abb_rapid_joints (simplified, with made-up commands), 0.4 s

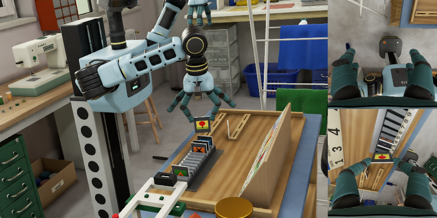R joints 118 55 -100 76 -69 105 5, 505 -338 140, -5 13 -99, -95 -32 0, 42, tips 19 -29 131, 19 29 132, -19 92 115, -19 -92 115. L joints 160 37 -114 93 -35 109 -36, 341 162 310, 0 0 -100, 0 -100 0, 112, tips 19 66 131, 19 -66 131, -19 -66 131, -19 66 131. Torso joints 524. Base. Camera 891 -1329 560, -43 84 -35, 90 41 -12
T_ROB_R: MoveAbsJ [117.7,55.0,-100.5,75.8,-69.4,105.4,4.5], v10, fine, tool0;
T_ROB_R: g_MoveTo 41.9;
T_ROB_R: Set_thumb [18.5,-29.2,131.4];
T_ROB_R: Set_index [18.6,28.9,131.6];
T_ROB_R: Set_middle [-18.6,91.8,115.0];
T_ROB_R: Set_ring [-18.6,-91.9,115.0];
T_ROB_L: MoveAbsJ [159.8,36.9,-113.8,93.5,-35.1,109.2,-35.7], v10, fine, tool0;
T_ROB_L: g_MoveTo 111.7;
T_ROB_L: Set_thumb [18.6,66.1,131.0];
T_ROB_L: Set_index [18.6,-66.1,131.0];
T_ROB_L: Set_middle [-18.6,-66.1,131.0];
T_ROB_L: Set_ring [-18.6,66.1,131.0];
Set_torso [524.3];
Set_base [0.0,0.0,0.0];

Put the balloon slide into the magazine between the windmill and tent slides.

T_ROB_R: MoveAbsJ [117.4,63.0,-105.6,74.9,-72.8,100.6,13.4], v200, fine, tool0;
T_ROB_R: g_MoveTo 27.2;
T_ROB_R: Set_thumb [18.5,-22.8,130.6];
T_ROB_R: Set_index [18.6,17.0,129.4];
T_ROB_R: Set_middle [-18.6,91.2,115.7];
T_ROB_R: Set_ring [-18.6,-91.2,115.7];
T_ROB_L: MoveAbsJ [159.8,36.9,-113.8,93.4,-35.2,109.3,-35.7], v10, fine, tool0;
Set_base [-0.1,0.2,0.0];
